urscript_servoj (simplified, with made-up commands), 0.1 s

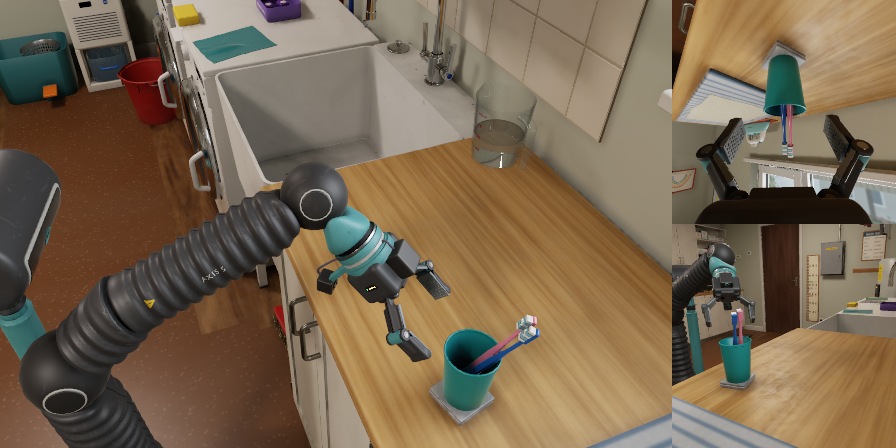R joints 3 -12 77 -26 79 -145, 485 -119 1022, 52 -45 -73, 66 75 0, 96. Torso joints 120. Camera 209 -525 1618, 25 71 -66, 94 -35 -2
servoj([0.0499, -0.2010, 1.3355, -0.4453, 1.3773, -2.5289])
rq_move(0)
set_torso([0.120])

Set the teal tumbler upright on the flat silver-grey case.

servoj([0.0108, -0.2041, 1.2828, -0.4625, 1.4451, -2.5216])
